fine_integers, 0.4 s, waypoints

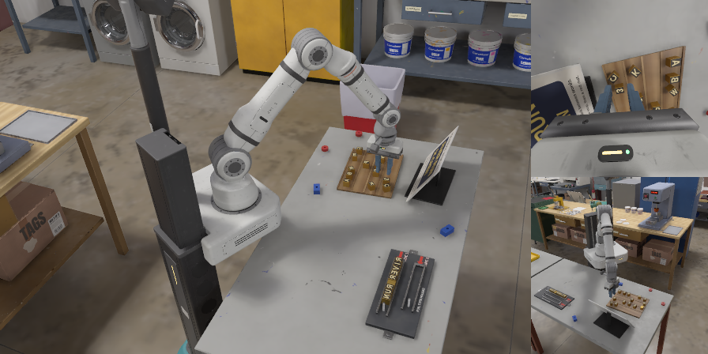R 553 -179 96, 0 0 -100, -41 91 0, 27. Base. Camera -589 -1168 1244, 44 66 -61, 79 -60 -9
55328,-17904,9600,6639,-30679,65,2736,0,0,0

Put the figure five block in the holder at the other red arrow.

66786,-6924,7513,6325,-30780,21,2736,2,-1,-2
